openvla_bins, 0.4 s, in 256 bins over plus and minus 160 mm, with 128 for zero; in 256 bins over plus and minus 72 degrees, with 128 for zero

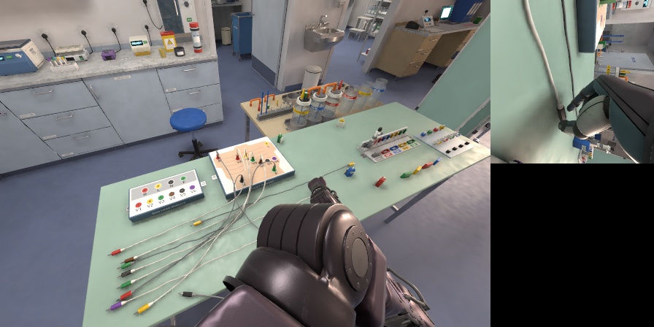R 307 112 726, 66 28 70, -37 -69 63, 8, tips 13 24 105, 13 54 106, 5 36 62, -8 34 55, -18 33 50. Base. Head -56 48. Camera 1482, 0 -67 -74

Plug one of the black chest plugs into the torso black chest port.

128 132 132 128 128 128 19 128 130 128 128 126 128 128 128 128 128 128 128 128 128 128 128 128 128 128 128
